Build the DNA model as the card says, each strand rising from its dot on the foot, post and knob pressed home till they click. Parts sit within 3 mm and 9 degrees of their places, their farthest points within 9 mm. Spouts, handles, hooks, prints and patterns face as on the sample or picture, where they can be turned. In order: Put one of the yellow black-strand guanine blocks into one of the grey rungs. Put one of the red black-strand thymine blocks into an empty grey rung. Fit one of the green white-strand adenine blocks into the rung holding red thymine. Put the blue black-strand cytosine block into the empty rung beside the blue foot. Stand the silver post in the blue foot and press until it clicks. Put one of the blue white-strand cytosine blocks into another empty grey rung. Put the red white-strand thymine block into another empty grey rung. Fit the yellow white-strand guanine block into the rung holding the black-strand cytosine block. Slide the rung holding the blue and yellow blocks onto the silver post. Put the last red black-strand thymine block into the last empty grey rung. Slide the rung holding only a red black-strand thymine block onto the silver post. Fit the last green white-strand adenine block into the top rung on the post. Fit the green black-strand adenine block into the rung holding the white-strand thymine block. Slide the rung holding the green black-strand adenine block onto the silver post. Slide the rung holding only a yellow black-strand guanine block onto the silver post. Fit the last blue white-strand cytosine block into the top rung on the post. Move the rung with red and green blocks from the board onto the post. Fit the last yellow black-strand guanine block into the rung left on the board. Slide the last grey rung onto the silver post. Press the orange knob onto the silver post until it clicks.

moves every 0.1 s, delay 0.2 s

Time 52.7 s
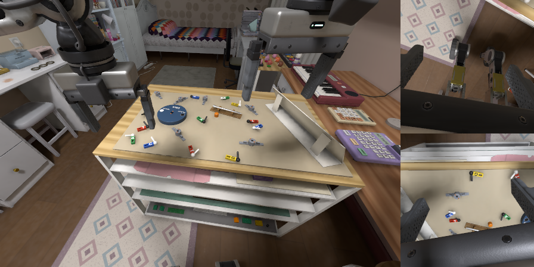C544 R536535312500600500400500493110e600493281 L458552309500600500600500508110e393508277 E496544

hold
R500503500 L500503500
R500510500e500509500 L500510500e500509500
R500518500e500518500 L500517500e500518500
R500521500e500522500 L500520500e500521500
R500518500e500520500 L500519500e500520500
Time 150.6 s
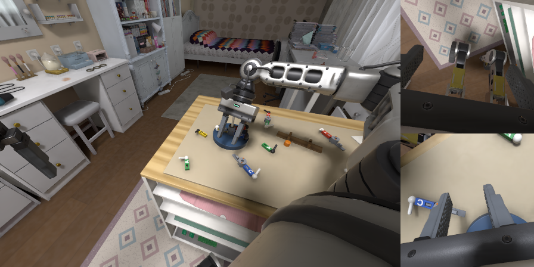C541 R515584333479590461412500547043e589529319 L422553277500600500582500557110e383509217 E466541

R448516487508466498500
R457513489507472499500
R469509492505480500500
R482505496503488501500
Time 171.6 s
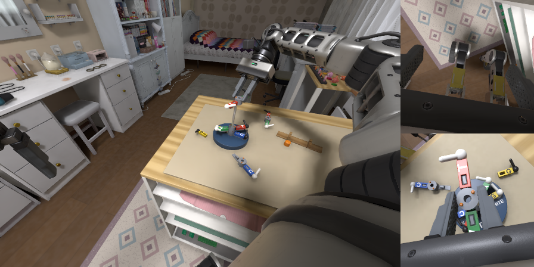C541 R532560364453577457433500574027e586520321 L422553277500600500582500557110e383508217 E466541

R500509500
R501511500
R501513500
R500518500
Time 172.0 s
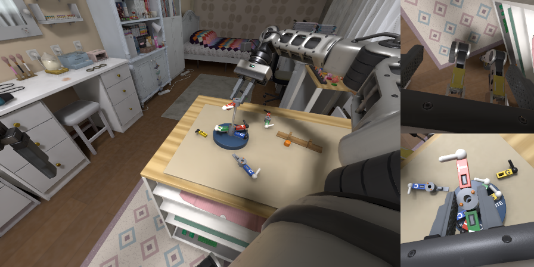C541 R531563364453577457433500574027e586521321 L422553277500600500582500557110e383508217 E466541

R500524500
R500527500
R500529500
R500528500
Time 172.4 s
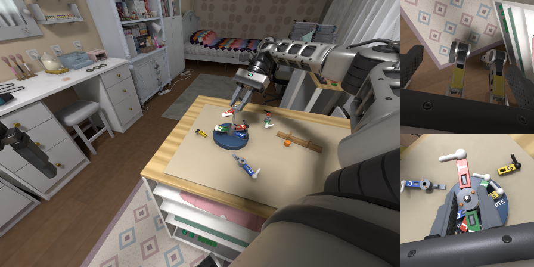C541 R531572364453577457433500574027e585524322 L422553277500600500582500557110e383508217 E466541

R500525501
R500517501
R500510500e498500501
R500506500e499498500
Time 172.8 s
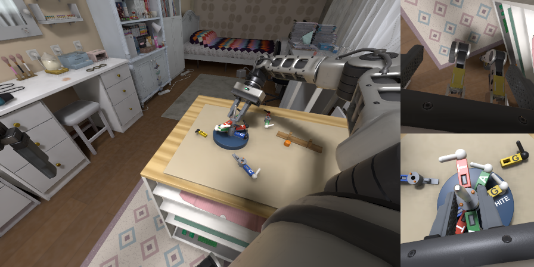C541 R531583364453577457433500574027e584526323 L422553277500600500582500557110e383508217 E466541

R500504500
R500503500
hold
hold
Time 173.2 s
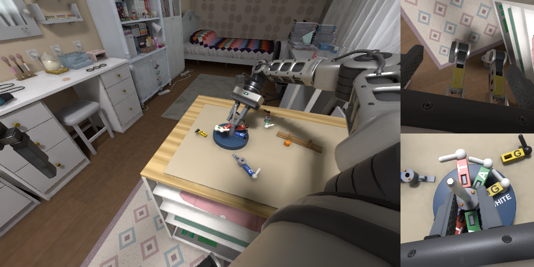C541 R531586364452577457433500574027e584526323 L422553277500600500582500557110e383508217 E466541

R500500500501500500516
hold
hold
hold
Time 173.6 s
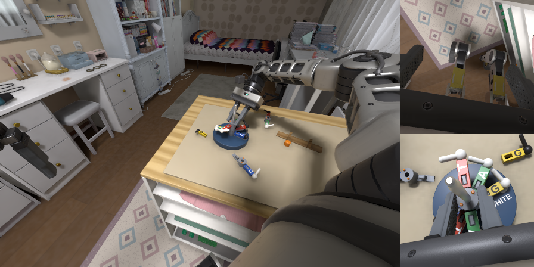C541 R531586364452577457433499574043e584526323 L422553277500600500582500557110e383508217 E466541

R501498501
R505492504
R511486509500501500500
R520481514500505500500
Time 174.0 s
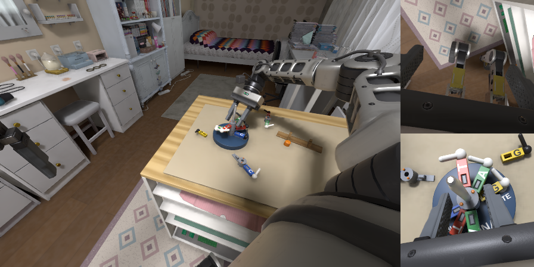C541 R532585365452577458433499574043e584526323 L422553277500600500582500557110e383508217 E466541

R527480516500512499500
R527488506501524498500
R522498492501534498500
R519503485501538498500
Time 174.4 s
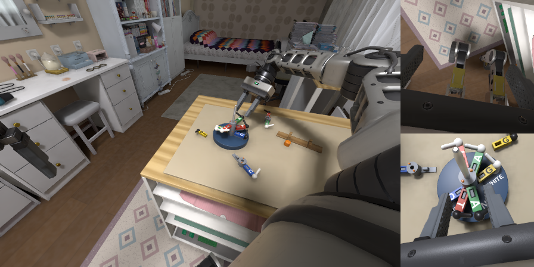C541 R542577370446578468449500586043e591525318 L422553276500600500582500557110e383508217 E466541

R518504485501539498500
R519504485500539497500
R520504484499539497500e525523446
R521504483498540498500e518519449
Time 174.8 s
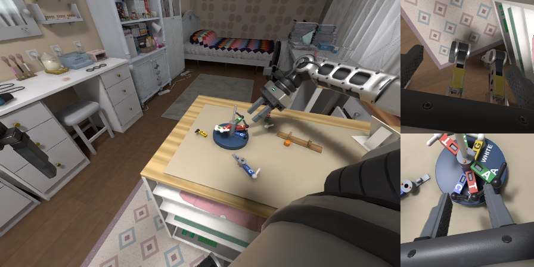C541 R551579363441581504506499600043e610534294 L422553277500600500582500557110e383508217 E466541

R521504483498540498500e514512450
R522504482498539498500e510505454
R523504482498539498500e506502460
R524505482497539498500e504500465
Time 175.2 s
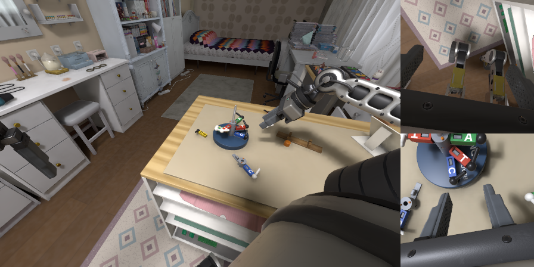C541 R560581356456583535561499579043e616540272 L422553277500600500582500557110e383508217 E466541

R524505482497539499500e502498471
R524505481497540499500e501498477
R525504480497540499500e500500482
R525504479497540500500e499502487
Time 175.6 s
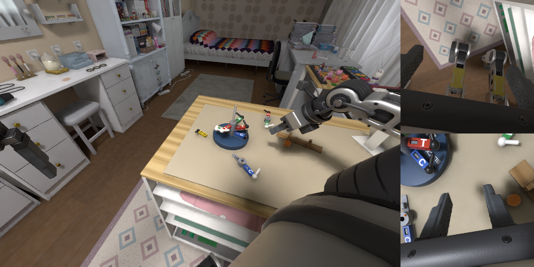C541 R571583347484585550595500531043e617540259 L422553277500600500582500557110e383508217 E466541

R524504478496540501500e500502492
R524505477496540501500e500503497
R524505476497539501500e499503499
R523504476497539501500e501501500
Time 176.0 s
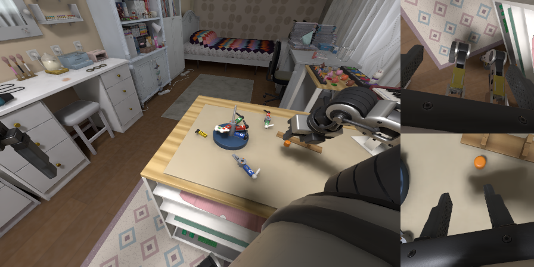C541 R581584337514587546596500471043e617541254 L422553277500600500582500557110e383508217 E466541

R523504475497540502500e500503502
R522504475498540503500e500496502
R521504475498539503500e502485501
R520504474498539502500e503472503
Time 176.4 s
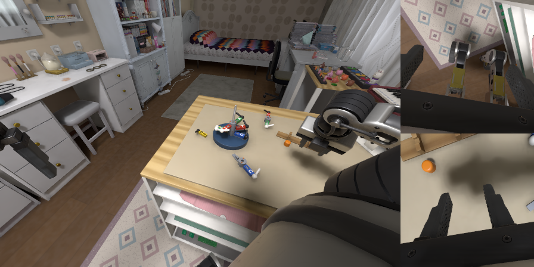C541 R592586326534590528562501422043e617541254 L422553277500600500582500557110e383508217 E466541

R520504474499540503500e502468500
R519504475499540503500e501471497 Le500500500
R519504475500539503500e499475495
R518504475500539503500e499483489
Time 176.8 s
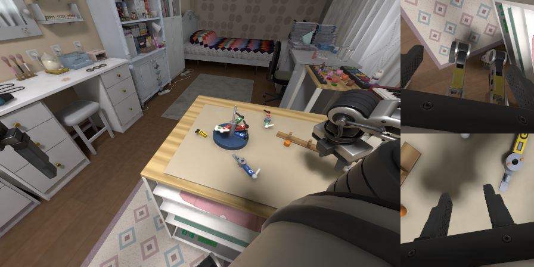C541 R600588315540592503507500400043e618529254 L422553277500600500582500557110e383508217 E466541

R517504475501539503500e498496486
R516504477501537503500e497495487
R514503479501533502500e497489488
R510502485501525501500
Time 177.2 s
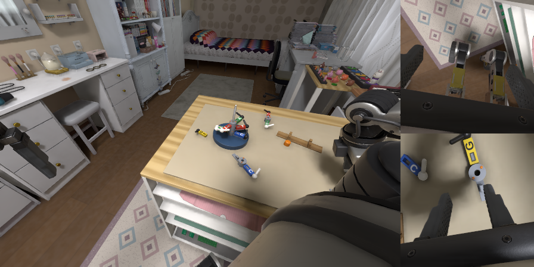C541 R608589304531593483450500413043e617524248 L422553277500600500582500557110e383508217 E466541

R507502490501516501500
R504501495500508501500
hold
hold
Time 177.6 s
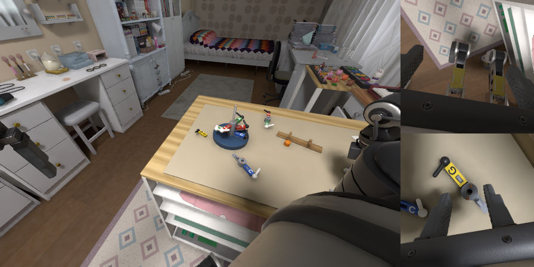C541 R611590299524594476429500430043e616522244 L422553277500600500582500557110e383508217 E466541

hold
R500509501
R500517501500499499500
R500521501
R500522500
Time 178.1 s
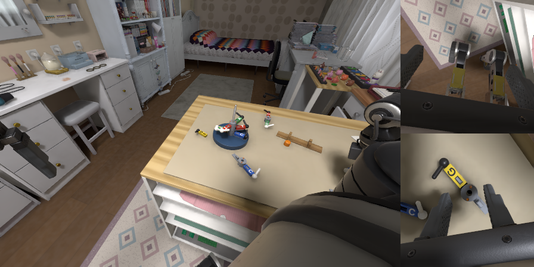C541 R611593299524594476429500430043e617523246 L422553277500600500582500557110e383508217 E466541

R500519500e501508505
R500513500
R500506500
R500502500
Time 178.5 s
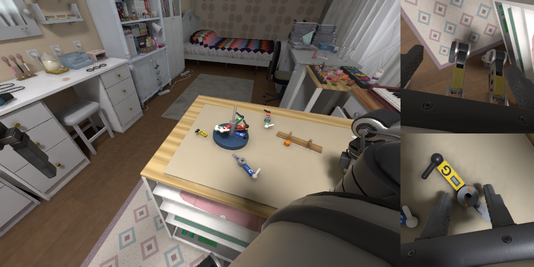C541 R611601300525594476429500429043e617525248 L422553277500600500582500557110e383508217 E466541

hold
hold
R500500500500500500479
hold
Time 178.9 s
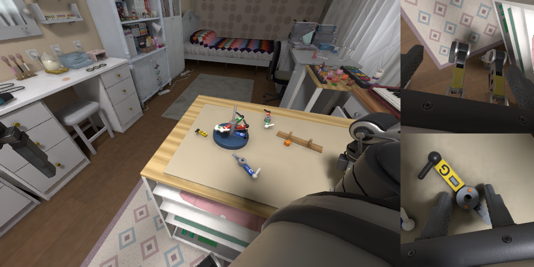C541 R612602300525594476429501429043e617525248 L422553277500600500582500557110e383508217 E466541

hold
hold
R500498500
R500490500500500500493
